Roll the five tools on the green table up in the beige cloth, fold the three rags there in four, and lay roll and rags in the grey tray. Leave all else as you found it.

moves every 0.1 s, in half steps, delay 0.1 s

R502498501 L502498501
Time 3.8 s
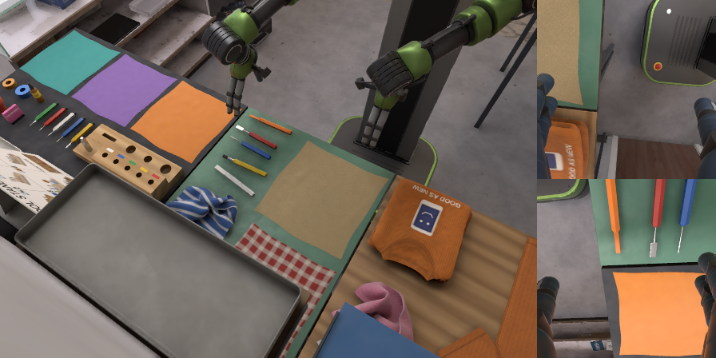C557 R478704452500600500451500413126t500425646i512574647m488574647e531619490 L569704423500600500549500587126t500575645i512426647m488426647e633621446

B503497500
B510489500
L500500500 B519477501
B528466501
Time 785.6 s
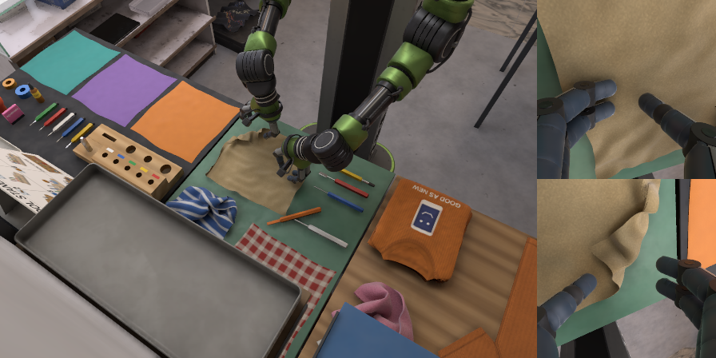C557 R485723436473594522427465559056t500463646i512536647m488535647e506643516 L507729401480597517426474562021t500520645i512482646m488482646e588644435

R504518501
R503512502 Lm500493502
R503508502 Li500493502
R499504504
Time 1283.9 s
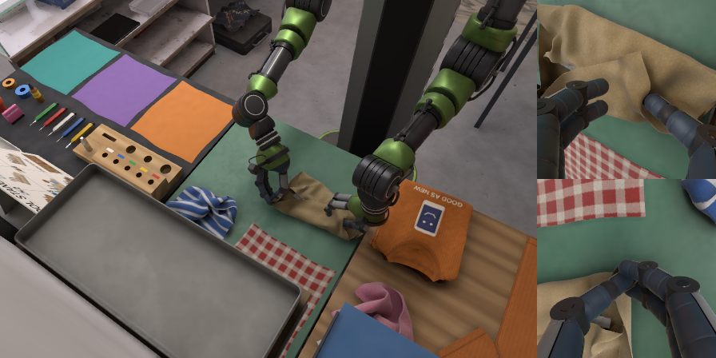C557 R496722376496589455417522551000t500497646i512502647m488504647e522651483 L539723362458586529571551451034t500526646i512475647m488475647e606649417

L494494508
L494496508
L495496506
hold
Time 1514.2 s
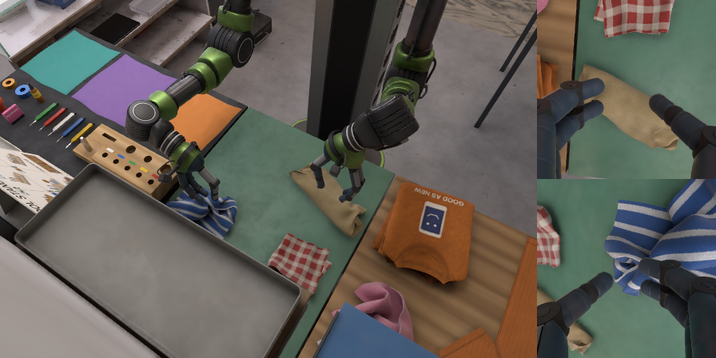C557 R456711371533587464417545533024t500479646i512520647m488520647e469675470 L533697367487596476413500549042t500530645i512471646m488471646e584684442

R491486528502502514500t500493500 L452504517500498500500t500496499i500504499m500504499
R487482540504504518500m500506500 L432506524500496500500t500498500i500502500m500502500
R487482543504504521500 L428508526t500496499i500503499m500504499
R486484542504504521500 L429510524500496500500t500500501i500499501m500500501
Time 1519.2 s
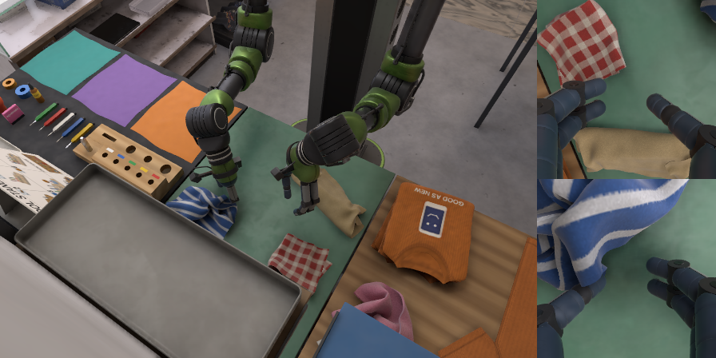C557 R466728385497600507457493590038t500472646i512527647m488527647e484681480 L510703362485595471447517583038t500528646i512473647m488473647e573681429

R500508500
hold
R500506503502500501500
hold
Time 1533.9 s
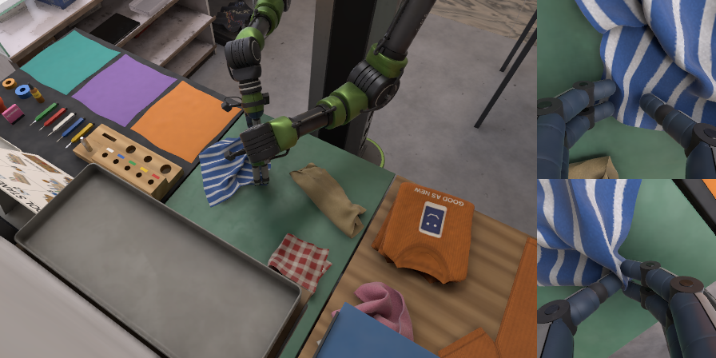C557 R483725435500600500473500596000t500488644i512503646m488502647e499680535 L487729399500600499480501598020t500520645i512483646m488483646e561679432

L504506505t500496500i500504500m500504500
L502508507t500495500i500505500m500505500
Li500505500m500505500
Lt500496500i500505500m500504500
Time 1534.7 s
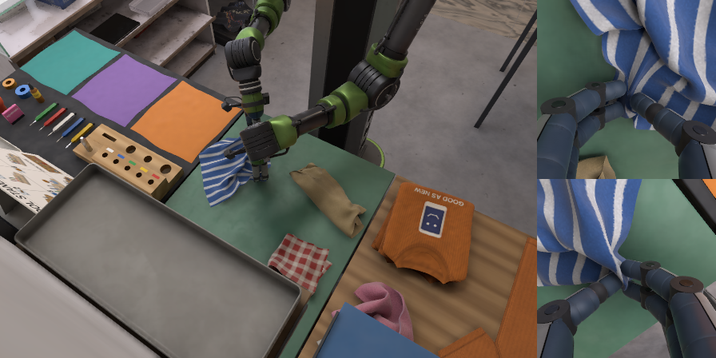C557 R483725435500600500473500596000t500488644i512503646m488502647e499680535 L486729401500600499480501598002t500511645i512492646m488492646e561679433

Li500505500m500504500
L503508502t500501500i500505500m500504500
Li500501500m500505500
Lm500505500
Lt500499500i500501500m500501500
Lt500493498i500506498m500504498
R502498501 L502506504501498498500t500488495i500510496m500508496
R500494500500498500500 L506494502499494502500t500485493i500513494m500511494
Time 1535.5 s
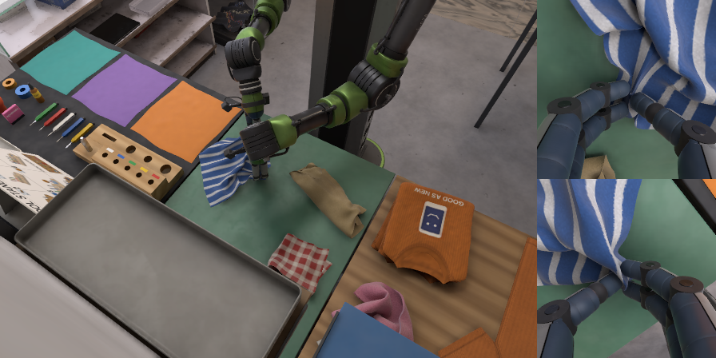C557 R483725435500600500473500596000t500488644i512503646m488502647e499680535 L486729401500600499480501598000t500512645i512495647m488496646e561679433

R499488502500496500500 L507482500496490502500
R497484500500494500500 L508470499495488504500m500510495
R497484500500494500500 L507462498495486504500
R497484500500494500500 L507462498494486505500
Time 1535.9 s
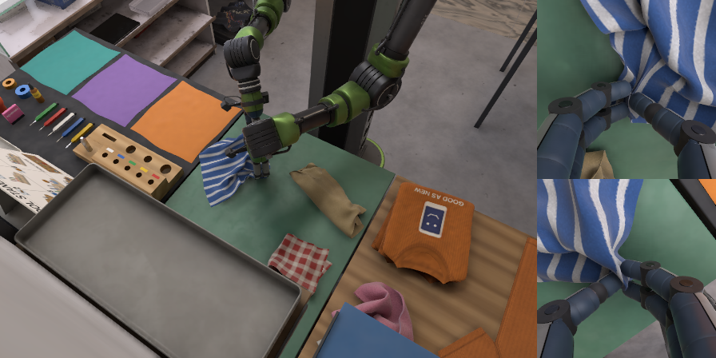C557 R483723435500600500471500596000t500488644i512503646m488502647e500680534 L487726400499600497474503597000t500511645i512495646m488497646e563680434

R498486499500494500500 L505466496495488504500
L504476498498492503500
R500496500 L503488500499496502500
L502496501
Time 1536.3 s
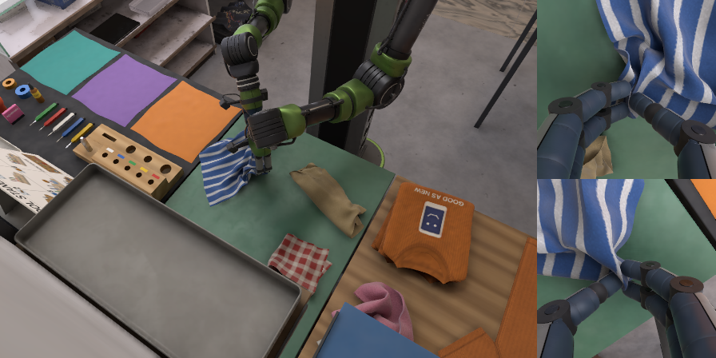C557 R483721435500600500468500595000t500488644i512503646m488502647e500680533 L488721400497600494468504595000t500511645i512495646m488497646e565681435

hold
hold
R496488495494492505500 L506488495495490504500
R491476488487486510500 L513476490492478507500
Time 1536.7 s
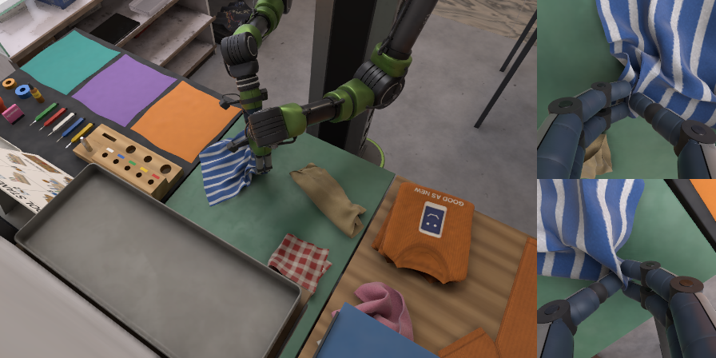C557 R482721435500600499467501594000t500488644i512503646m488502647e500680533 L488721400496600494467505594000t500511645i512495646m488497646e565681435

R488464483484480515500 L518466483489470512500
R487462480482478514500 L518462483489468512500
R484460478482476514500 L516458482487468510500
R479458474482476514500 L515458484487466510500
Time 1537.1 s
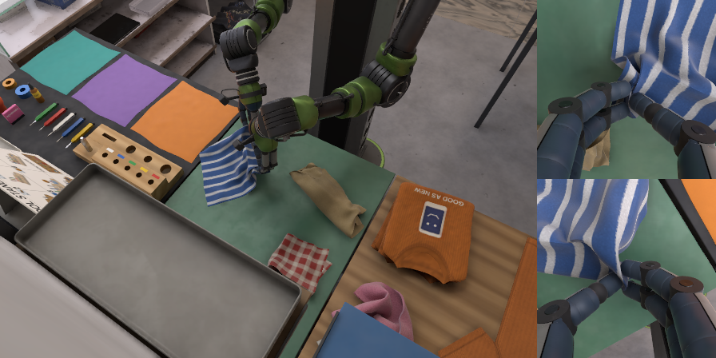C557 R480715432493599490457506590000t500488644i512503646m488502646e500680534 L490715397492599487452508587000t500511645i512495646m488497646e569682437

R477454470486474515500 L513456482488466513500
R474452468488470516500 L513454482489466514500
R472450464491468516500 L512450481491468516500
R470448460491466516500 L512448481491466516500
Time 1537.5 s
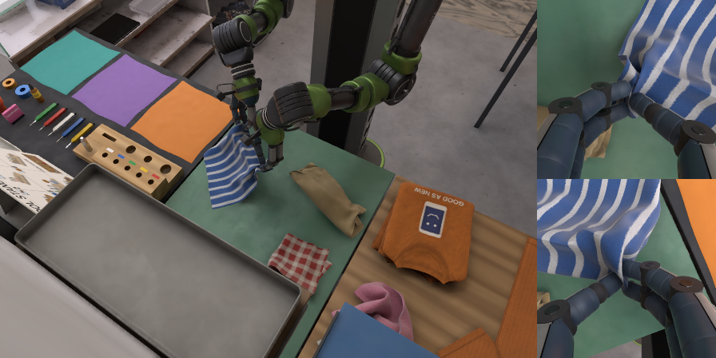C557 R475706425486597479440509579000t500488644i512503646m488502646e500682528 L492706393488597478433508573000t500511645i512495646m488497646e575683441

R470446457492466517500 L509446482491466516500
R469444459492468517500 L507444480491466516500
R471444458494470515500 L503444482491470516500
R471442458494472515500 L503442482492472517500
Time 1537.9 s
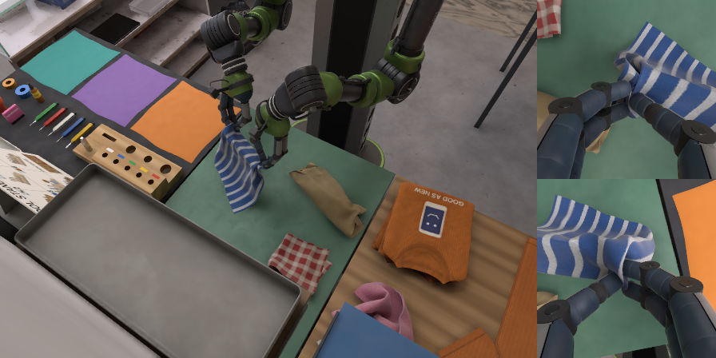C557 R469697417482594471425506565000t500488644i512503646m488502646e497684516 L493697389484594470419505558000t500511645i512495647m488497646e577684442

R471442458494474515500 L502442484492476517500
R471442458492476517500 L500442483492476517500
R475442461494476515500 L499442484494476515500
R478442463494476515500 L498442486494476515500
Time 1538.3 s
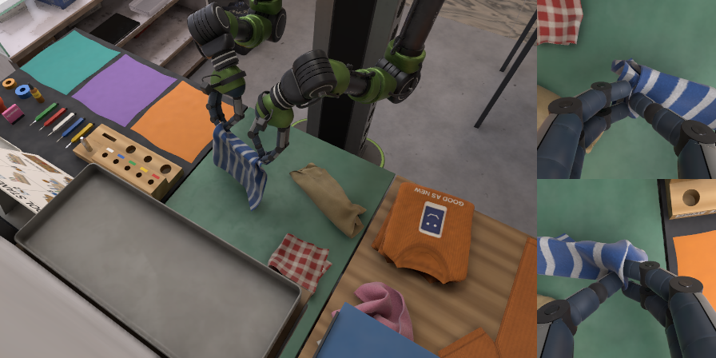C557 R464687410478591464415501553000t500488644i512503646m488502646e491685504 L493687386480591464411498545000t500511645i512495647m488497646e577684443

R480444467495480514500 L497444488492480514500
R483446472495486514500 L496446489493484512500
R485446476494490511500 L497448490493488510500
R487446478494490511500 L497448490494490511500
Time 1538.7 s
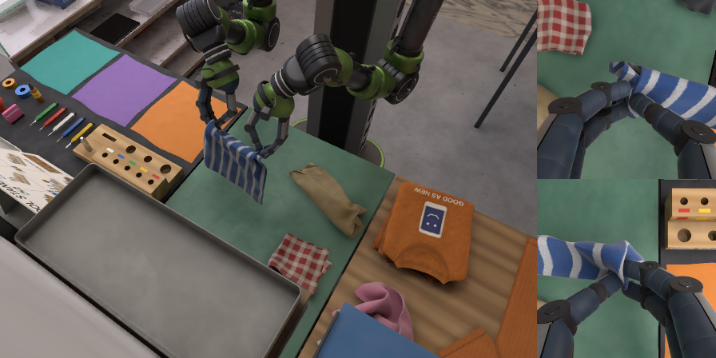C557 R461679405476588459411496545000t500488644i512503646m488502646e488685496 L492679384477588459407493536000t500511645i512495647m488497646e576684442

R487448480494490511500 L499450492493490510500
R490452483496490509500 L498452493494490508500
R496468489 L497466498495494506500
R500482497498496503500
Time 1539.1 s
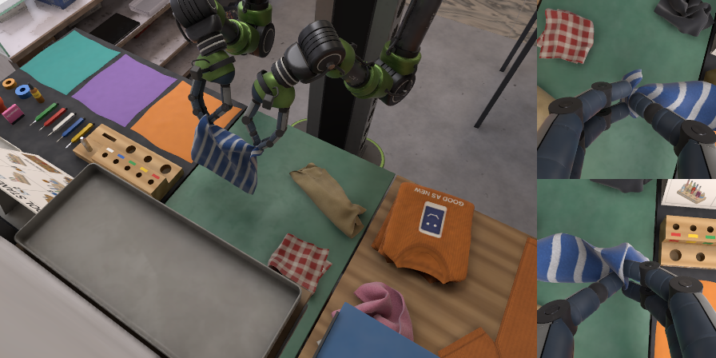C557 R459670401473585455408492539000t500488644i512503646m488502646e484683488 L492670382476585454406490531000t500511645i512496646m488497646e573683440

hold
L502498501
R502500501
hold
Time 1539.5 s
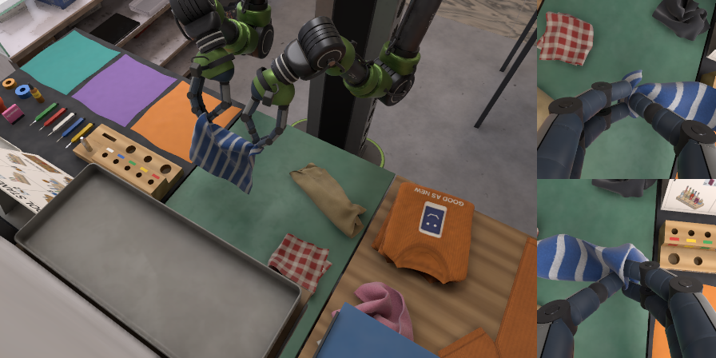C557 R459669401473585454408491538000t500488644i512503646m488502646e483683486 L491669382475585453406489531000t500511645i512496646m488497646e573683440

hold
R502498501
hold
hold
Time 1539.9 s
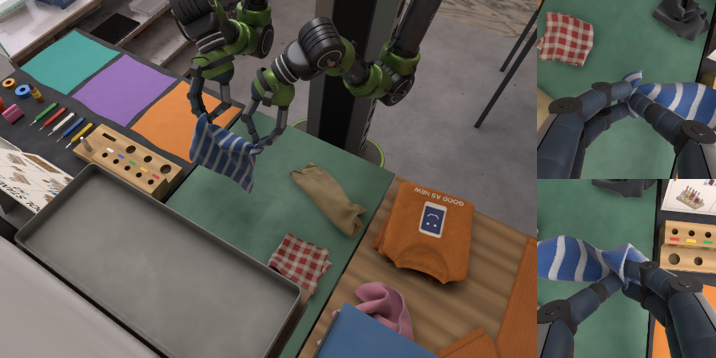C557 R459669400473585454408491538000t500488644i512503646m488502646e483683486 L491669382475585453406489531000t500511645i512496646m488497646e573683440

hold
hold
hold
hold
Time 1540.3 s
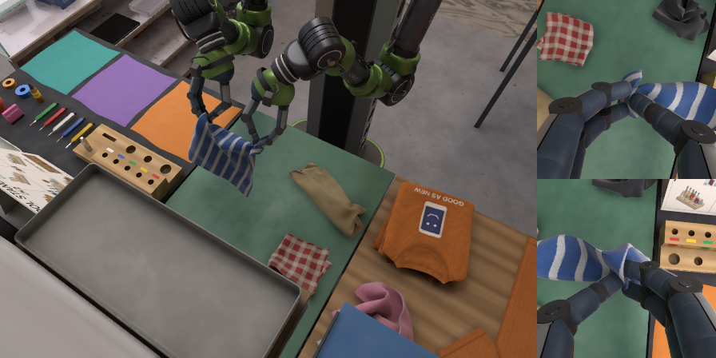C557 R459669400473585454408491538000t500488644i512503646m488502646e483683486 L491669382475585453406489531000t500511645i512496646m488497646e573683440

hold
hold
hold
hold
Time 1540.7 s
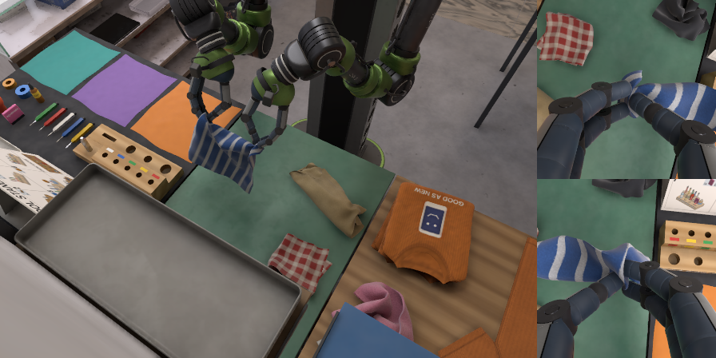C557 R459669400473585454408491538000t500488644i512503646m488502646e483683486 L491669382475585453406489531000t500511645i512496646m488497646e573683440

hold
hold
hold
hold
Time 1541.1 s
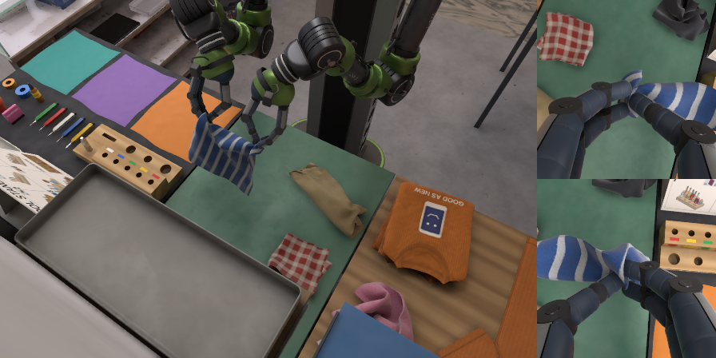C557 R459669400473585454408491538000t500488644i512503646m488502646e483683486 L491669382475585453406489531000t500511645i512496646m488497646e573683440

hold
hold
hold
hold
R502492501e500494500 L502492501e498492499
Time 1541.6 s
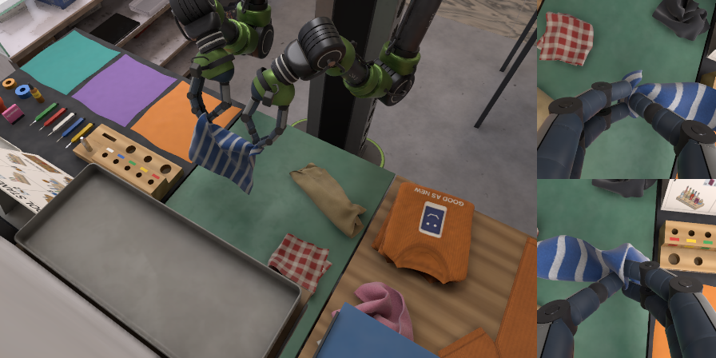C557 R459669400473585454408491538000t500488644i512503646m488502646e483683486 L491669382475585453406489531000t500511645i512496646m488497646e573683440

R502478501e500478500 L502478501e498478499
R502458501e498462499 L502458501e497460498
R502444501e498450496 L502442501e495450496
R502436501e496446492 L502436504e492446494
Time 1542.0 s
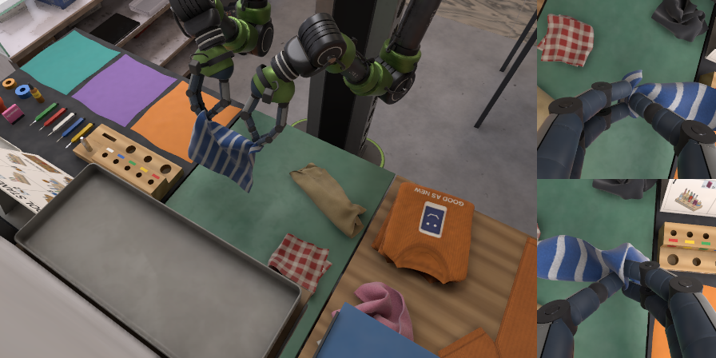C557 R459665400473585454408491538000t500488644i512503646m488502646e483678486 L491665382475585453406489531000t500511645i512496646m488497646e572678439

R502440501e498446493 L502440504e494446495
R502450501e500450503 L502452501e500448500
R502468501e504460511 L502470501e506460505
hold
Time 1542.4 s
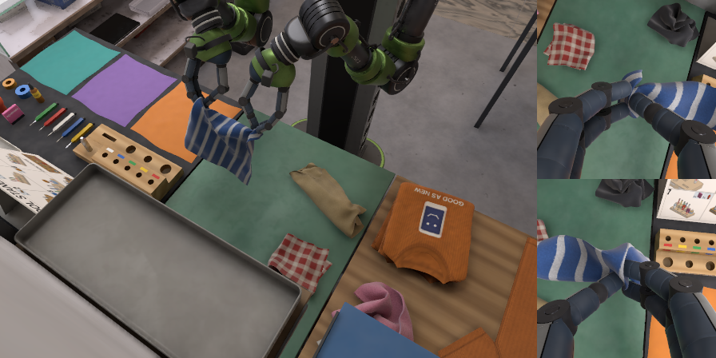C557 R459655400473585454408492538000t500488644i512503646m488502646e483669486 L491655382475585453406489531000t500511645i512496646m488497646e572669439

R502496504
hold
hold
hold
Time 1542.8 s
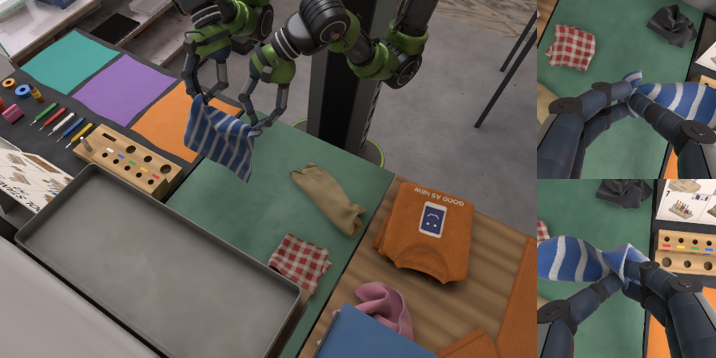C557 R459654401473585454408491538000t500488644i512503646m488502646e483668486 L491654382475585453406489531000t500511645i512496646m488497646e573668440

R502498501
hold
hold
R512508504504498498500 L515508504505500496500
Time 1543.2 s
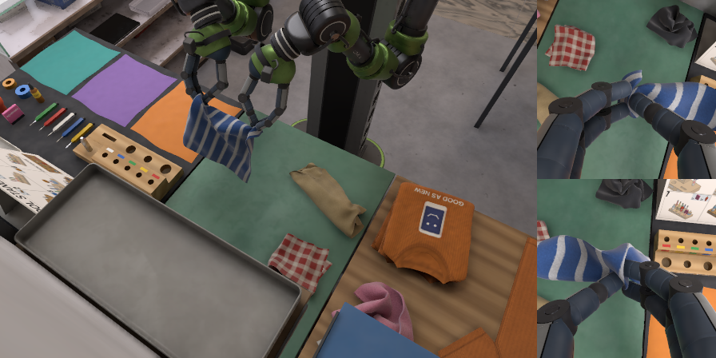C557 R459654401473585454408491538000t500488644i512503646m488502646e483668486 L491654382475585453406489531000t500511645i512496646m488497646e573668440

R522518507511496496500 L525518507510498493500
R533526510516492495500 L534526508514498491500
R534528511516492495500 L537528508516498492500
R534528511515492496500 L537528508516500492500
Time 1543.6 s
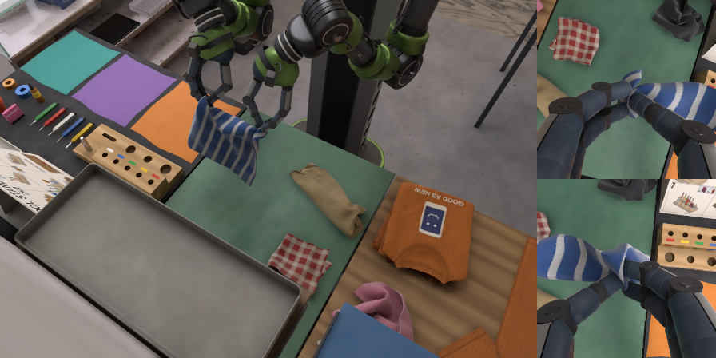C557 R462657401476587458407491536000t500488644i512503646m488502646e484668486 L495657383478588457405490530000t500511645i512496646m488497646e574668440

R533528510514492495500 L537528511516500492500
R533528510512492497500 L536528509514500491500
R533528510512492497500 L534526508514500491500
R524520508 L525518507
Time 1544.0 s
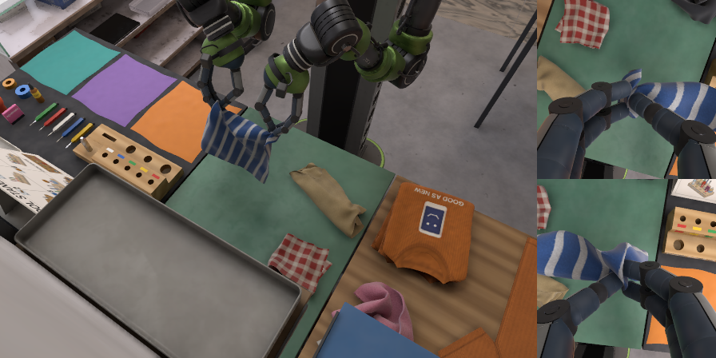C557 R468663403480592465405491530000t500488644i512503646m488502646e485668487 L502663385483593467405492529000t500511645i512496646m488497646e577669441

hold
hold
hold
hold
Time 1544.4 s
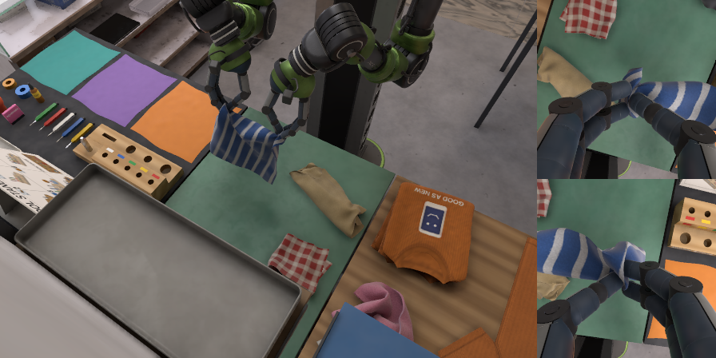C557 R470665404481593468405490528000t500488644i512503646m488502646e486668488 L504664385484594470404493529000t500511645i512496646m488497646e578669442

hold
hold
hold
hold
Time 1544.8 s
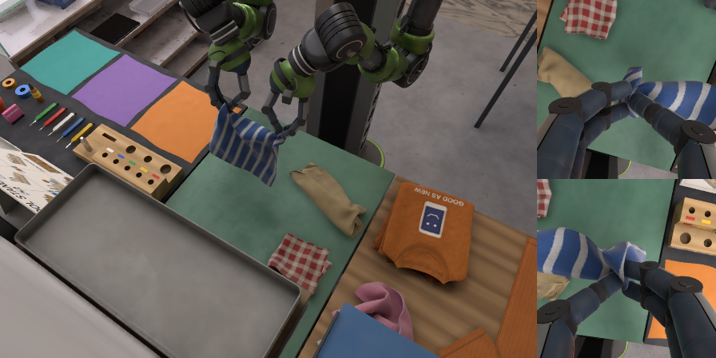C557 R470665404481593468405490528000t500488644i512503646m488502646e486668488 L504664385484594470404493529000t500511645i512496646m488497646e578669441

hold
hold
hold
hold
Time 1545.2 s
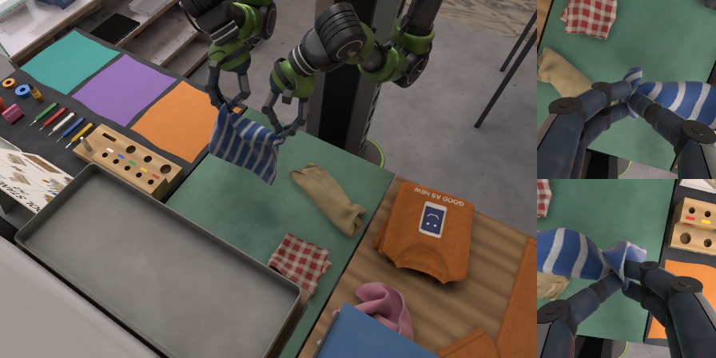C557 R470665404481593468405490528000t500488644i512503646m488502646e486668488 L504664385484594470404493529000t500511645i512496646m488497646e578669441

hold
hold
hold
hold
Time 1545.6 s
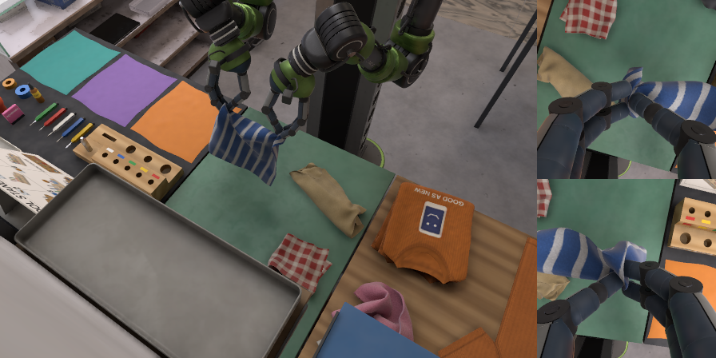C557 R470665404481593468405490528000t500488644i512503646m488502646e486668488 L504664385484594470404493529000t500511645i512496646m488497646e578669441

hold
hold
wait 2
R498500503500508497500 L498500503502496501500
R494500505498518493500 L494502505502494501500
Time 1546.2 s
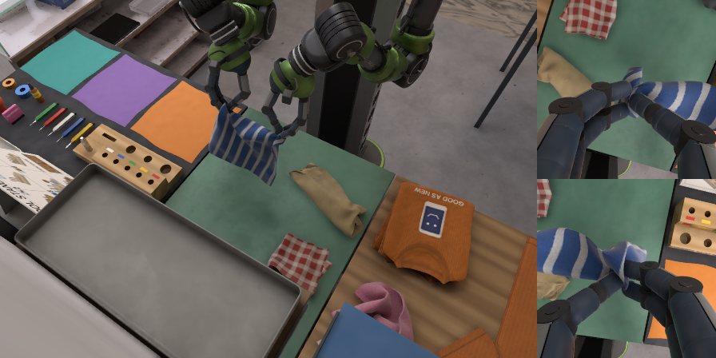C557 R470665404481593468405490528000t500488644i512503646m488502646e486668488 L504664385484594470404493529000t500511645i512496646m488497646e578669441

R491502506497524490500 L491504506502492504500
R490504507497526490500 L490506507500490503500
R491508506497526490500 L491508506502490504500
R491510506497526490500 L491510506500490503500
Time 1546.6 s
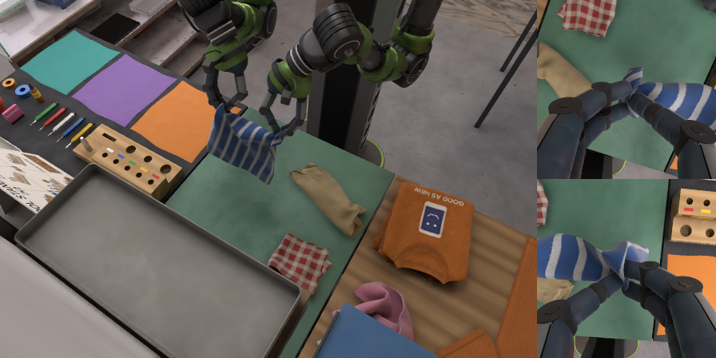C557 R469665404482593469409496541000t500488644i512503646m488502646e486669491 L502665386485594470403492523000t500511645i512496646m488497646e578669442

R489512504497526490500 L492512504502490504500
R488512503497526490500 L489512504500490503500
R488516503496526492500 L488516503502490504500
R486520502494528491500 L486520502502488504500
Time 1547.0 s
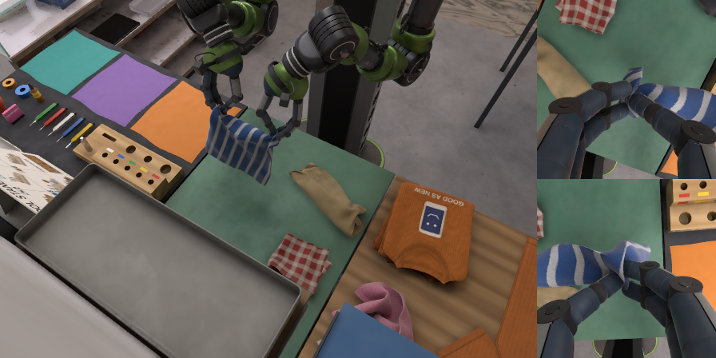C557 R467667405483594471417502555000t500488644i512503646m488502646e487669494 L500667386485594470402490518000t500511645i512496646m488497646e579669444

R486524499494530491500 L486524499502488504500
R485526494494528491500 L486526495502488504500
R487528488496520495500 L487526488502492504500
R488526483500510497500 L488526483
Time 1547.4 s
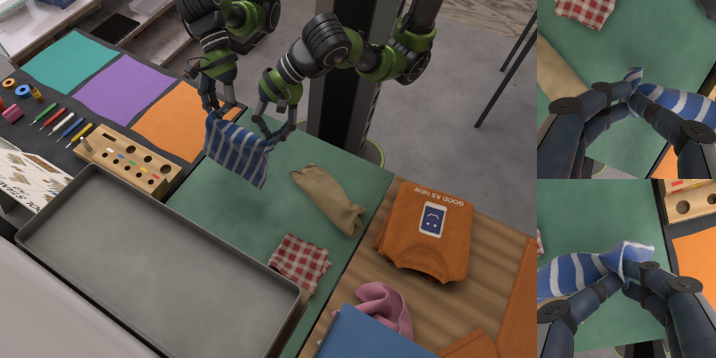C557 R464672404483594471427508568000t500488644i512503646m488502646e489670498 L497672386485594470401487510000t500511645i512496646m488497646e580669445

R488524476 L488524476503498500500
R488522473501500498500 L486524472
R486522469501500498500 L484522468
R484524468 L485524466501500498500
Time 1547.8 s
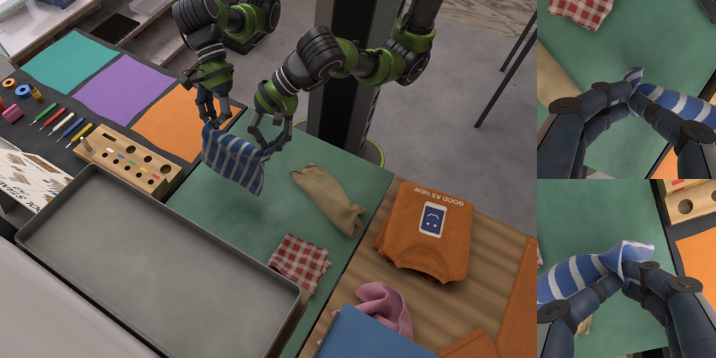C557 R461676400483595472429508570000t500488644i512503646m488502646e488669495 L495676381485595472401487509000t500511645i512496646m488497646e578669443

R485524466503500500500 L485524466
R485524466 L485524466503500500500
R487524468503500500500 L486526469503500500500
R487526468 L487526468503500500500
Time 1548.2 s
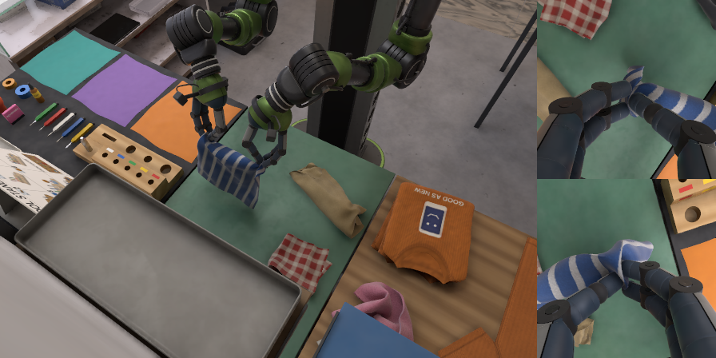C557 R459681394484595473429508570000t500488644i512503646m488502646e486669491 L492681375486595473401488509000t500511645i512496646m488497646e575668439

R487528470501500498500 L487528470
R487528470501500498500 L487528470501500498500
R487528470501500498500 L487528470501500498500
R487528470503500500500 L489528469
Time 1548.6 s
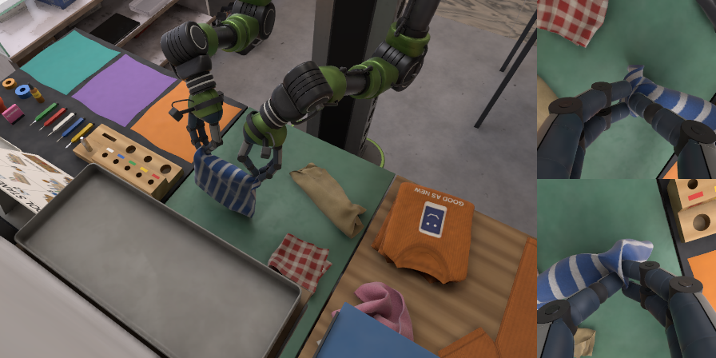C557 R456686388485596475429507570000t500488644i512503646m488502646e484668487 L490686370487596474401489509000t500511645i512496646m488497646e572667436

R489528469 L489530469503500500500
R489528469503500500500 L489528469503500500500
R489528472501500498500 L489528472
R488526473501500498500 L491526473501500498500
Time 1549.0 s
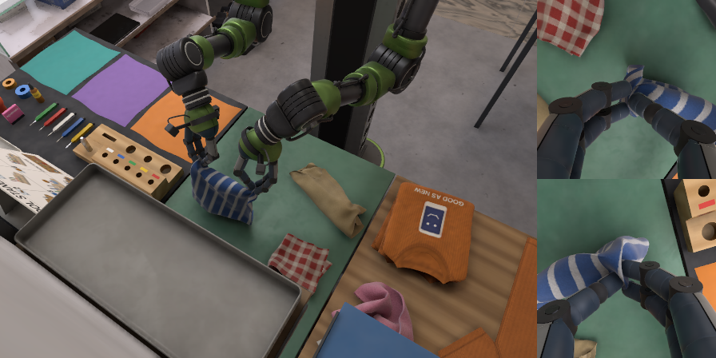C557 R454691383485596477429506571000t500488644i512503646m488502646e482667483 L487691364488596476401489508000t500511645i512496646m488497646e570666433

R489526474501500498500 L489526474501500498500
R489526474501500498500 L489526474
R489526474501500498500 L489526474503500500500
R491526476503500500500 L489524474503500500500
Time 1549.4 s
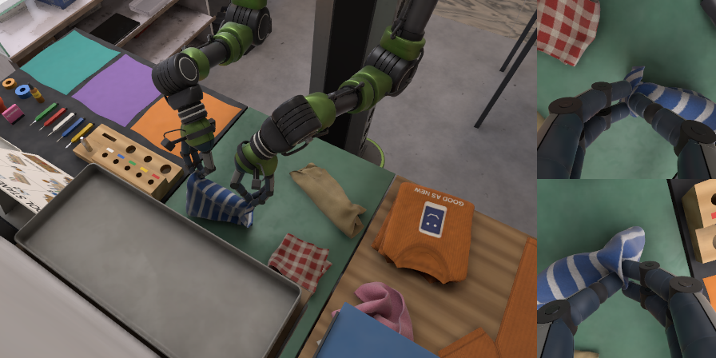C557 R452696378487597478430507571000t500488644i512503646m488502646e480666479 L485696359489597477401490508000t500511645i512496646m488497646e568665430

R491524476503500500500 L493524477
R493522477 L493522477501500498500
R495516486501500498500 L496516485
R498506493
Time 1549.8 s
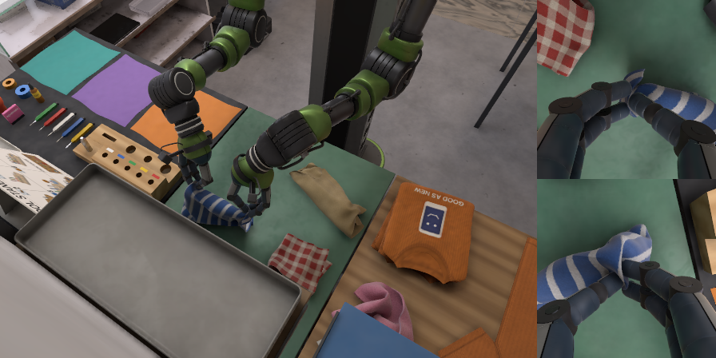C557 R450701373487597479429506571000t500488644i512503646m488502646e479664475 L483701355489597479401491508000t500511645i512496646m488497646e565664427

hold
hold
hold
hold
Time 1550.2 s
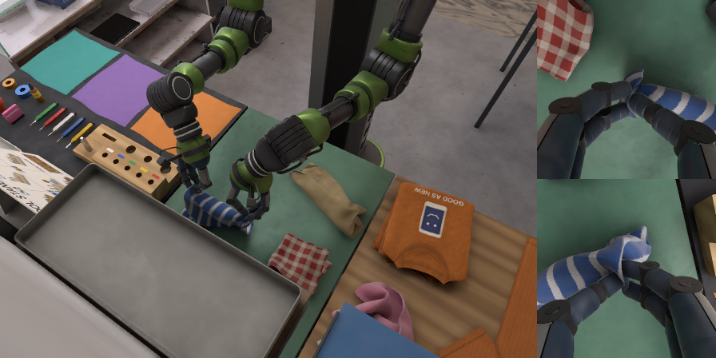C557 R450701373487597479430506571000t500488644i512503646m488502646e479664475 L483701354489597479401491508000t500511645i512496646m488497646e565664427

L500498500
R502496501 L500496500
R496484502498496503500 L494482501499502502500
R489468502496492505500 L488468503496504502500
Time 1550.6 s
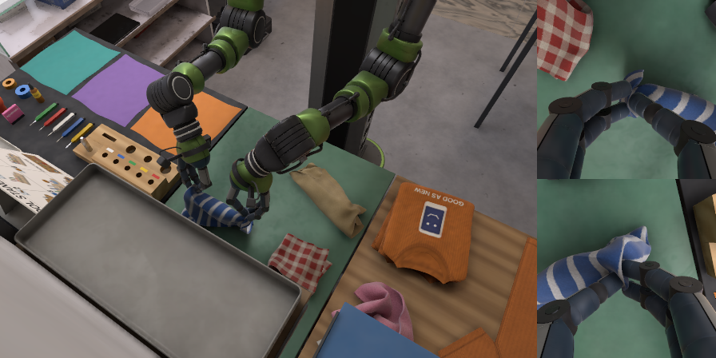C557 R450701373487597479429506570000t500488644i512503646m488502646e479664475 L483701354489597479401491508000t500511645i512496646m488497646e565664427

R483458502495490506500 L482456504493506502500
R482454504494490508500 L482454504490508503500
R482454504494490508500 L482454504490508503500
R482454504494488508500 L482456504490508503500
